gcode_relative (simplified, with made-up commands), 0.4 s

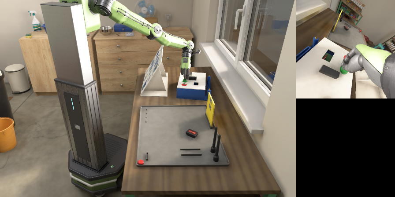R 378 -573 114, 2 -2 -100, -97 -23 -1, 0, tips 16 46 123, 24 52 125, 5 49 124, -10 43 55. Base. Camera -1093 -1108 825, 75 44 -49, 49 -87 -2

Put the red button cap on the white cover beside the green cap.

G91 G1 X-0.1 Y-0.4 Z5.6 A0.1 B0.7 C-0.5 S0.2
